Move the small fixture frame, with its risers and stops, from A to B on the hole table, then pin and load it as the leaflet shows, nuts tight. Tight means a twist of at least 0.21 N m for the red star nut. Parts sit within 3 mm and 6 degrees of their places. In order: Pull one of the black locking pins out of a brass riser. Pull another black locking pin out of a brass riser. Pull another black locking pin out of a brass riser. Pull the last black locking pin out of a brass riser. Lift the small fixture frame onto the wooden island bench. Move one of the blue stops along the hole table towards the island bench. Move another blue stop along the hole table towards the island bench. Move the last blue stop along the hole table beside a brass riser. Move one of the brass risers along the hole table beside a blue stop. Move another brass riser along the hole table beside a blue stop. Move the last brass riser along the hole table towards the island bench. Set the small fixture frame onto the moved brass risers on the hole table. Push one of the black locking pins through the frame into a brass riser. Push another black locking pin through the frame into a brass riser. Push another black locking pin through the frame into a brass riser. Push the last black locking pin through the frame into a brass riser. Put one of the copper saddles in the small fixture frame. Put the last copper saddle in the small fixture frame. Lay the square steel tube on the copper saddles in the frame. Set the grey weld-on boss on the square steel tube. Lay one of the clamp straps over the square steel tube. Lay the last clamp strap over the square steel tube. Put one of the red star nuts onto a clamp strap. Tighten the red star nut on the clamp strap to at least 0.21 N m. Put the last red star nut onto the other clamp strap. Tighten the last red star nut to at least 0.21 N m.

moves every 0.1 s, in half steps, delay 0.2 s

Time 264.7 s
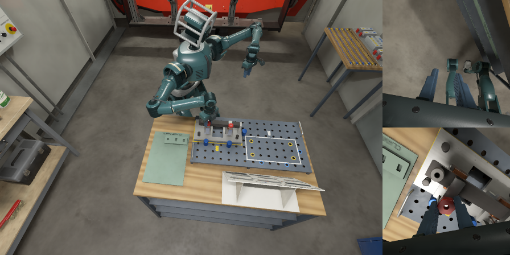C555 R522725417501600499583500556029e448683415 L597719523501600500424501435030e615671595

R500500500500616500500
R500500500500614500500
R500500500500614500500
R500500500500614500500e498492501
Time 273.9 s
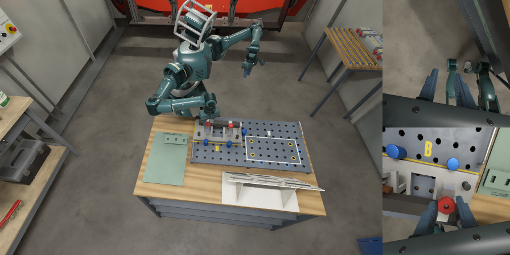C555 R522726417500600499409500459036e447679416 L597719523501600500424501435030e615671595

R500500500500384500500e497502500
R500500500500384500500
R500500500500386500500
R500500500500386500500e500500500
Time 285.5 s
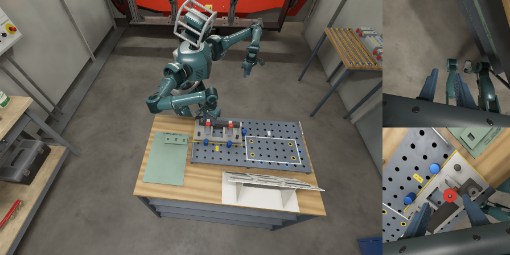C555 R523713415501600500422501562063e449675416 L597719523501600500424501435030e615671595

R526434466500440500520
R525440465498440501500
R525450465498442501513e536464508
R520472472500452500500e528470508
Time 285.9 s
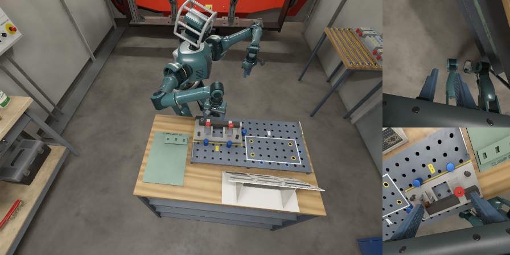C555 R528699408501600500403501525091e457669416 L597719523501600500424501435030e615671595

R516492478499464498500
R508504488499482498500
hold
R500500500500500500500
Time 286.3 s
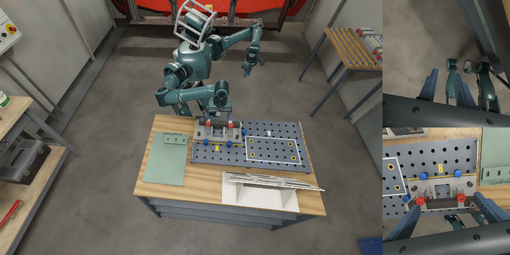C555 R532694403500600500400500494100e463664417 L597719523501600500424501435030e615671595

hold
hold
hold
hold
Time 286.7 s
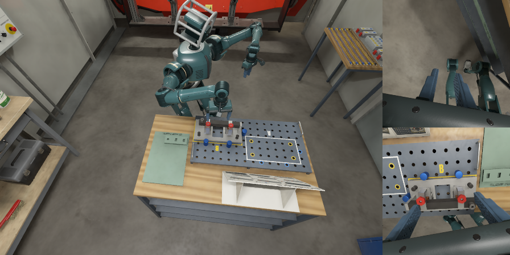C555 R532694402501600500400501493100e463664417 L597719523501600500424501435030e615671595

hold
hold
hold
hold
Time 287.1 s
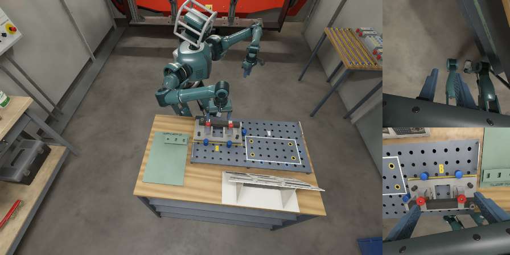C555 R532694402501600500400501493100e463664417 L597719523501600500424501435030e615671595

done
